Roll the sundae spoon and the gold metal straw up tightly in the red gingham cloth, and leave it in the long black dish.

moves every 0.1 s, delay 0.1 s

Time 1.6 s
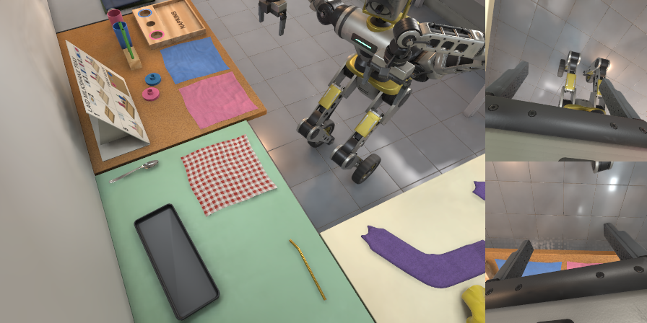C557 R527721560500600500565500424110e545684627 L608699443500600500435500576110e678658441

hold
B504500505
B513500518
B525501535
R499501498 L500501498 B537502550
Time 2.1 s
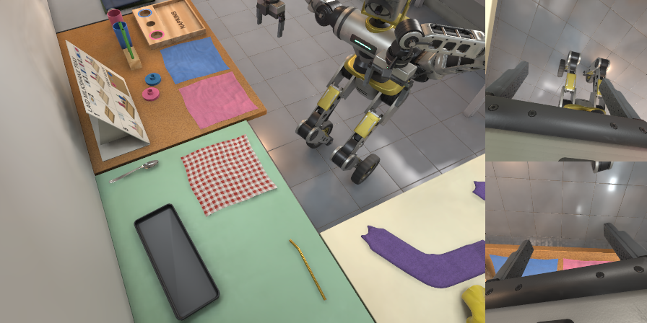C557 R524720554500600500568500426110e542684624 L609699440500600500432500573110e679658440

B544502561
B548502566
B547503565
R500499499 B542503558
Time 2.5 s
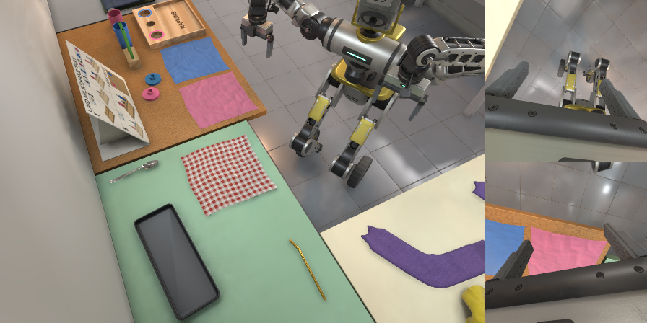C557 R510721519500600500580500440110e516684594 L614699423500600500420500560110e683658437

B534502547
B523501533
R500500502 B511500515
R501500503 L500499501 B507500497
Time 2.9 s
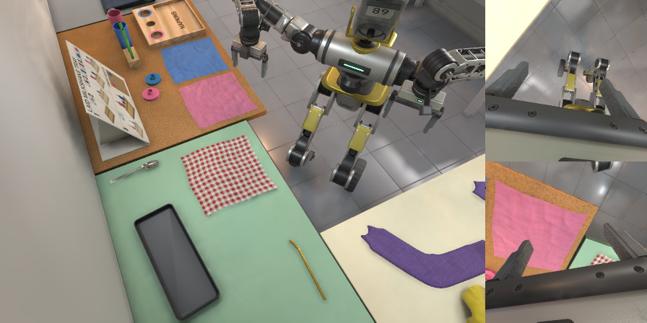C557 R504721493500600500587500451110e499683564 L620699411500600500413500549110e687658434

L499499502 B514500480
B527499466
R498501499 B540498453
L498501499 B550497442
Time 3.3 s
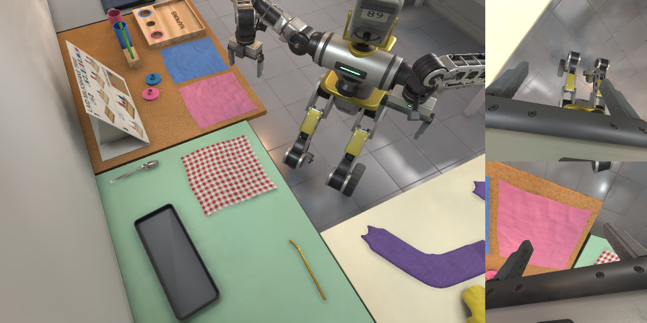C557 R499721495500600500583500445110e498684565 L608699405500600500417500555110e680658425

B557497434
B561497429
R500500500 B561496428
B559496431
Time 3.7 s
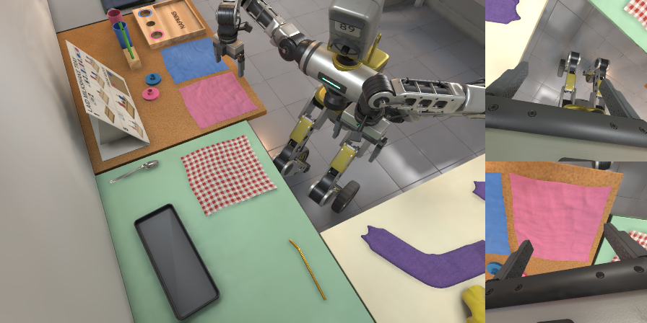C557 R483721498500600500570500429110e496685566 L572699387500600500429500571110e648658394

B554496437
B546497445
B535498457
B524499471
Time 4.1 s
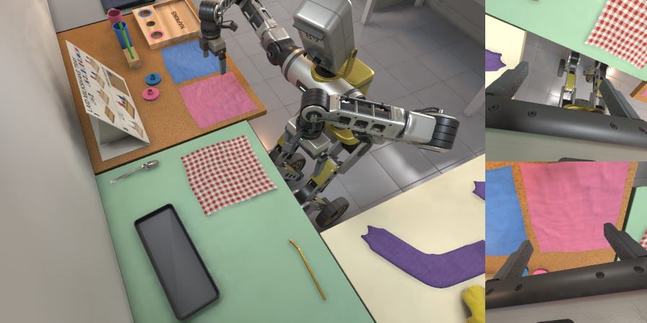C557 R470721504500600500556500417110e495685569 L536699378500600500444500583110e610658370

L502499500 B512500486
R500500499
L502499500
hold
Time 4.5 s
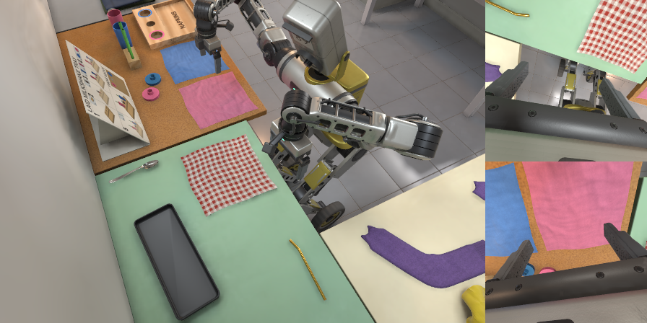C557 R467721505500600500553500415110e495684569 L529699377500600500447500585110e599658365

R500500500
hold
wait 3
L499500497499500501500
L497500493499499503500
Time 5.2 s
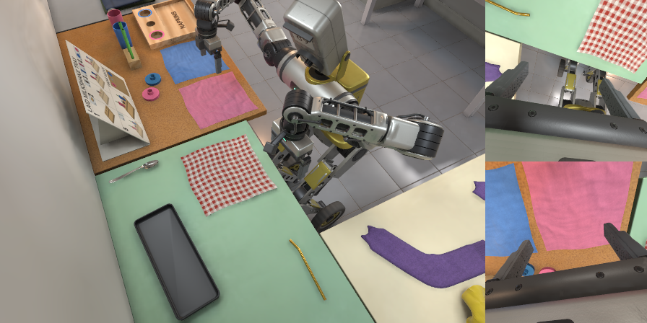C557 R467721505500600500553500415110e495684569 L530699377500600500447500585110e599658365

L495501489498499506500e507501500
L493501485497499508500e510501501
L492500481496499509500e511502500
L491499476495499511500e513504499
